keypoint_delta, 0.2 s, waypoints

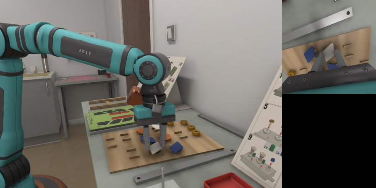R 30 275 496, 0 100 0, -97 0 -25, 36. Camera 310, -1 24 97, 100 4 0

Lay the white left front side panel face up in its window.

R485463539498501489503501511
